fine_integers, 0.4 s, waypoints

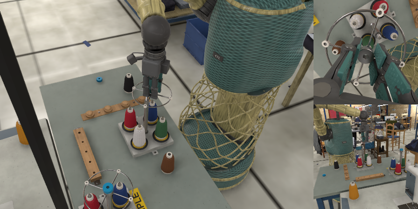R 660 89 289, 1 1 -100, -84 -54 -1, 25. Base. Camera 1147 662 980, -47 -52 -71, -78 62 6
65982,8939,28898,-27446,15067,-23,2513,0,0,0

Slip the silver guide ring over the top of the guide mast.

65884,3943,26983,-27453,15219,67,1945,0,1,2
